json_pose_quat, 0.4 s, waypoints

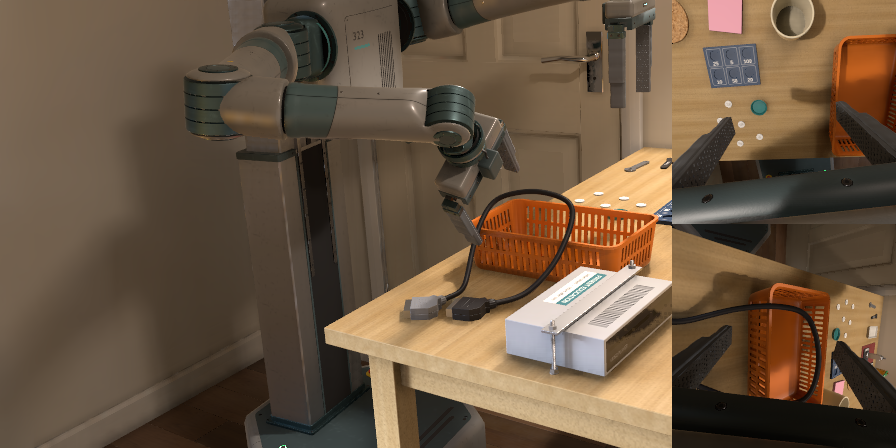R 542 -333 143, -11 71 -70, 18 71 69, 128. L 669 -22 259, 0 0 -100, 0 -100 0, 128. Camera 1199 -1677 594, -56 77 -30, 82 56 -10
{"right": {"position": [0.542, -0.333, 0.143], "rotation": [0.087, -0.062, -0.919, -0.379], "gripper": 0.128}, "left": {"position": [0.669, -0.022, 0.259], "rotation": [0.001, -1.000, 0.000, 0.001], "gripper": 0.128}}

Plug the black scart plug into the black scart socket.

{"right": {"position": [0.548, -0.423, 0.121], "rotation": [0.122, 0.031, -0.986, -0.108]}, "left": {"position": [0.668, -0.022, 0.259]}}
